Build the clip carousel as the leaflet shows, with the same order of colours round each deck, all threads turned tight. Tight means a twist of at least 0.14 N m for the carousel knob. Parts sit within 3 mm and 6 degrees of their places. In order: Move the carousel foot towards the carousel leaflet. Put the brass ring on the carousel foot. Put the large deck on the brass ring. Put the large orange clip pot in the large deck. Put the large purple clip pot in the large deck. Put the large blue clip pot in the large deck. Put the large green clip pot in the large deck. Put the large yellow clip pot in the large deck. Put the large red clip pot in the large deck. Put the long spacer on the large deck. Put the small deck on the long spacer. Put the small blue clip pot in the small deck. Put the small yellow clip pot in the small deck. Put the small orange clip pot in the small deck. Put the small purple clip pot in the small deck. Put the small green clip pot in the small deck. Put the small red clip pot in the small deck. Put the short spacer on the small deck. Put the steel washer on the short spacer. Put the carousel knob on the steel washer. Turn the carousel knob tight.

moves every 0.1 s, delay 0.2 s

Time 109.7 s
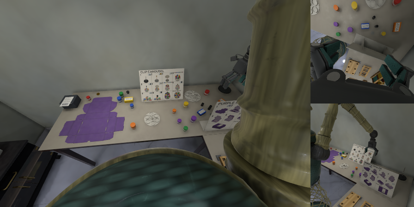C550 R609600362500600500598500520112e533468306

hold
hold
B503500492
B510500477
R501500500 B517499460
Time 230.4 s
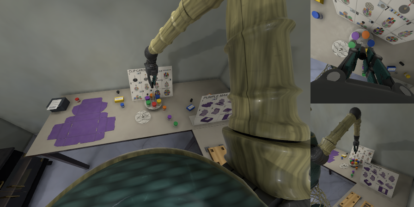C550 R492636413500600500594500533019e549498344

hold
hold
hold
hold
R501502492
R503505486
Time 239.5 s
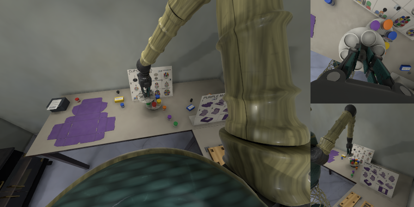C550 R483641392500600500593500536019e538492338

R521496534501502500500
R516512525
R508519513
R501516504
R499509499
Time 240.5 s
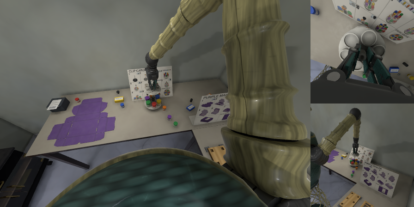C550 R494642409500600500594500533019e548499344

R500502499500503500500
R500505500500505500500
R500507500500504500500
R500508500500503500500
R500509499
R499508499
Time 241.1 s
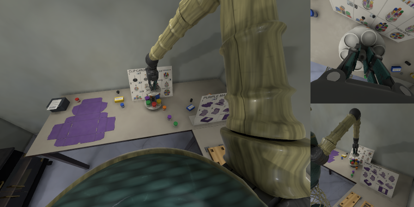C550 R494644409500600500596500528019e547499344

R499508500
R499507500
R500504499
R500501499
hold
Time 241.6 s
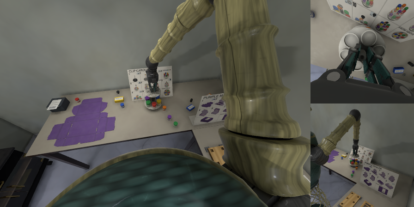C550 R494648409500600500596500527019e545502346

hold
R500507500
R500515500
R500520500
R500522500e498515510
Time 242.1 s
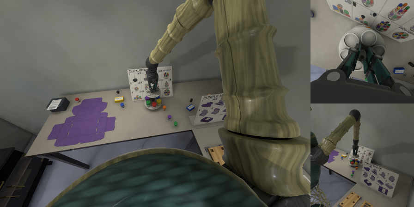C550 R494650409500600500596500527019e545503347

R500521500e498515510
R500519500e496513508
R500513499e496508505
R500509499e497505503
Re498503501
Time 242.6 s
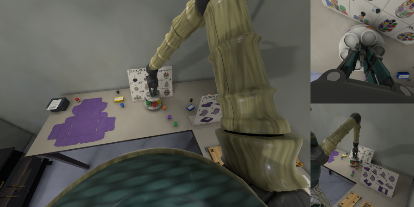C550 R493661409500600500596500527019e542510352

hold
hold
hold
R499500500500500500513
hold
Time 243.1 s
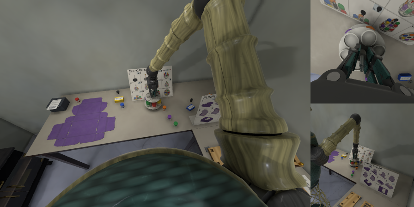C550 R494663409500600500596500527019e542511352

hold
hold
hold
hold
R500490499
R500480499
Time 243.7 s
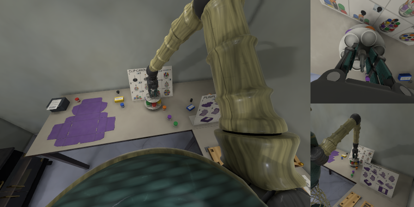C550 R494664409500600500596500527032e542511352

R500473499
R500470499
R500464501
R496463500499499500522
R478477497499494500500
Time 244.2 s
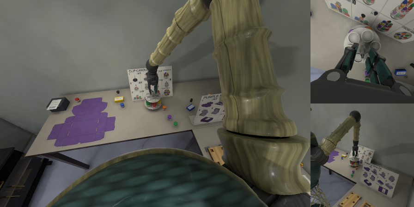C550 R494649409500600501596500527032e545502346

R459495495500490500500e481504502
R449510494500488499500e472514508
R449518494500487500500e468519510
R451522494500487501500e467522510
R453523493500488501500e468524510
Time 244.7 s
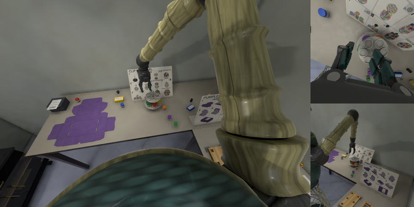C550 R474647407501600500590500544054e535505347

R453525493500489500500e468525509
R452526494501489500500e468527508
R453526494501488501500e468528507
R454525493500488501500e469529506
R456525494500489500500e469531505
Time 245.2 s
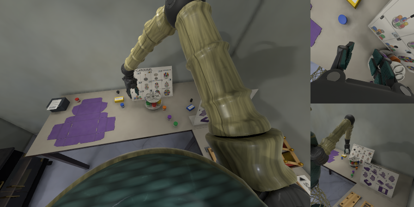C550 R447661403500600500578500563054e517519352

R458526495501489500500
R463526495501491501500
R470525495500493501500
R483522497500495501500
R494518500
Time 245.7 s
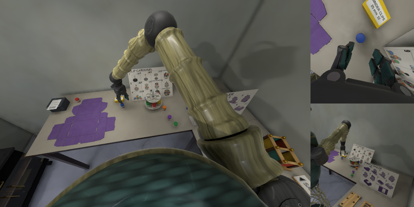C550 R426675400501600500565500576054e501536354

R500509501
hold
hold
R500500499
hold
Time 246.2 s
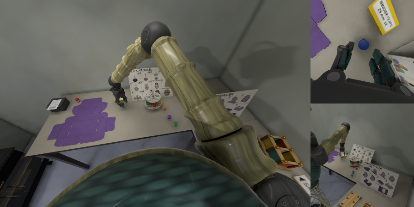C550 R424680400500600500563500577054e500540355

hold
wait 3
R500500501
hold
hold
hold
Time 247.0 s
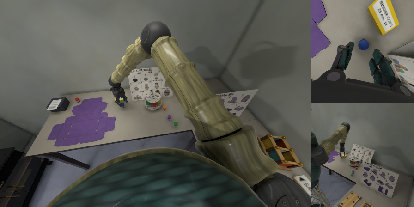C550 R424680401500600500563500577054e500540355

R500507499
R500514499
R500517499
R501517500
R501514500
R500509500
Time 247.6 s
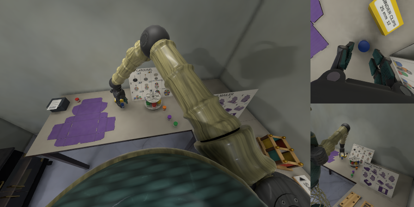C550 R424685400500600500563500577054e498544355

hold
hold
R500500500500500500475
R500500500
hold
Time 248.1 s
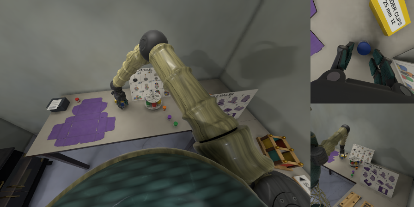C550 R424689400500600500563500577054e497547356

hold
hold
hold
R500490500e504494500
R501480500e507486499
R507469502500502500500e510476497
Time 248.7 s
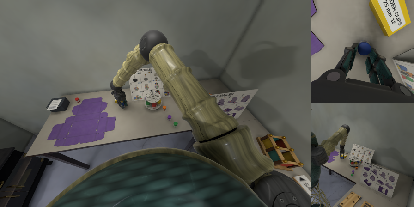C550 R424689400500600500563500577033e498546355

R516462503500505500500e516468496
R526461505500508500500e523465497
R534463507500510499500e528465497
R540466509499511499500e530468497
R542470510499512500500e531470496
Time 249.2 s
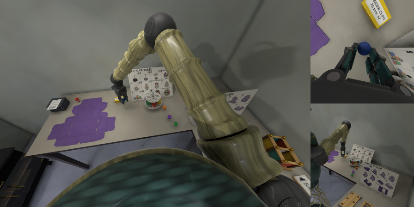C550 R433671402500600501570500571033e508529354

R543472510499513500500e531472496
R544473510500513499500e531473495
R545475510500513499500e530475494
R545477510500513500500
R544479510499513500500
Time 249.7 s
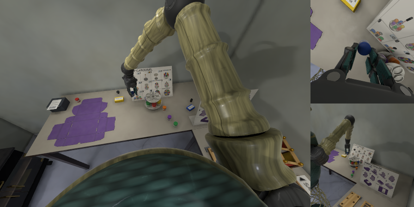C550 R456655408500600501585500553033e525513351

R543481509499513499500
R543485510500513499500
R541490510500513500500
R538501509500512500500e521498500
R533512508500510499500e516504504
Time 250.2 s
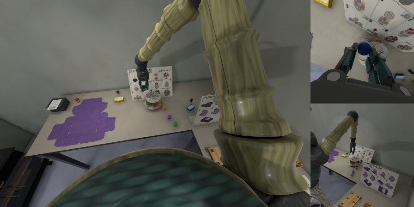C550 R481645413500600500595500530033e540504347

R521522504500506499500e505510507
R509524502
R501521500
R499515499
R500507499
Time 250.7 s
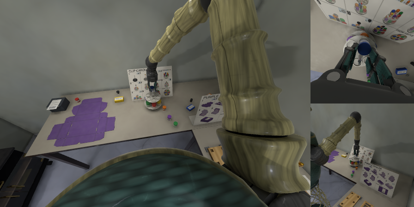C550 R493652416500600500598500518033e543507350

hold
hold
R500500500
hold
hold
hold
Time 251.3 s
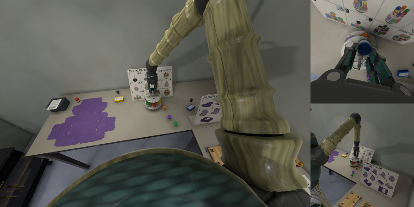C550 R493656416500600500598500518033e542510351

R499502499
R499505499
R499506500
R499505500
R500505500
R500505500
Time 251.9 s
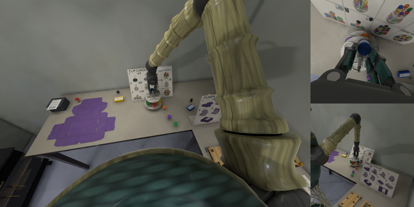C550 R493658416500600500598500518033e542511352

hold
hold
hold
R500500499500500500510
R500500500500500500508
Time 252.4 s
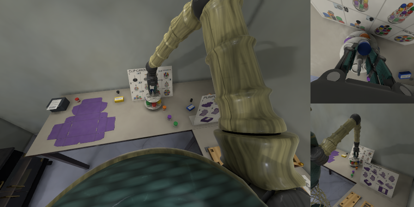C550 R492660416500600500598500518033e541512353

hold
hold
hold
hold
R499490499
R500479499
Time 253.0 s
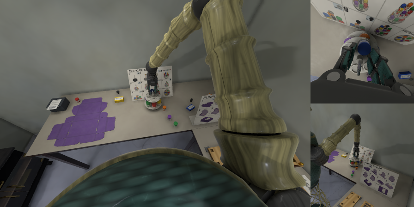C550 R493660416500600500598500518041e541512353

R505468499500501500500
R513464498500502500500
R528469498500504500500e527478486
R542479497500506500513
R550491496499507500500
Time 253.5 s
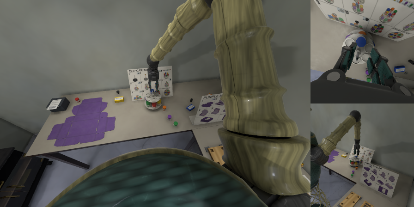C550 R497646415500600501599500516041e545504348

R552498495499507500500
R551504495500506500500
R551507495500506500500e530498496
R552509496500507499500e530501497
R551511496500507499500
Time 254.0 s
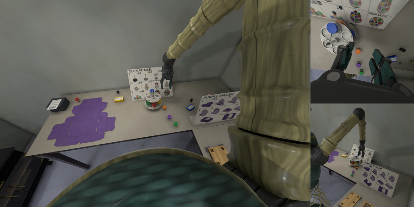C550 R524644413499600500600501504054e563497342

R550513495500507500500
R549513495500507500500
R550514495500506499500
R550515496500506499500
R549516496500507499500e528510498
